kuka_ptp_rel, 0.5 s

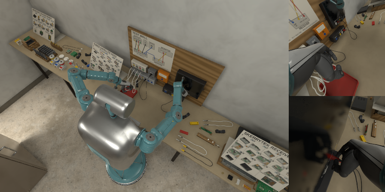R joints 71 11 -54 45 31 -79 133, 695 -194 163, 47 40 -79, -2 -89 -46, 0, tips 16 36 106, 19 56 109, 7 45 62. L joints 85 70 -99 122 74 -37 28, 413 204 183, -14 -22 -97, -85 53 0, 10, tips 17 -29 106, 17 -66 108, 7 -44 74. Torso joints 367. Base. Camera -203 -376 1418, 45 29 -84, 55 -83 1

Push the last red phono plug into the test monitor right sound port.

R: PTP_REL {A1 -1.79, A2 2.97, A3 0.35, A4 7.03, A5 -0.01, A6 -3.15, A7 1.73}
R: GRIP(3.5)
R: SET_thumb({thumb_x -4.2, thumb_y -19.6, thumb_z 10.0})
R: SET_index({index_x -3.5, index_y 20.1, index_z 11.6})
L: PTP_REL {A1 0.01, A2 0.04, A3 0.01, A4 0.14, A5 -0.15, A6 -0.05, A7 0.17}
L: GRIP(11.0)
